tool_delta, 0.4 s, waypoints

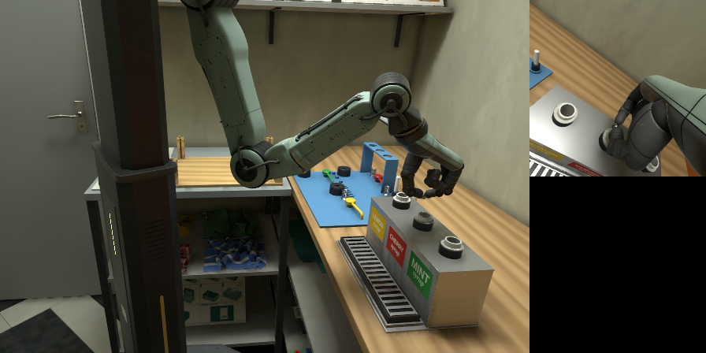R 364 336 735, 0 100 1, 100 0 7, 1, tips 22 41 129, 24 67 132, 8 54 76, -13 51 67. Base. Camera 533, 1 37 93, 100 -3 0

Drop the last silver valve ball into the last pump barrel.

R402503506500499500499t500506497i501493496m500500500r500500500 B500500500
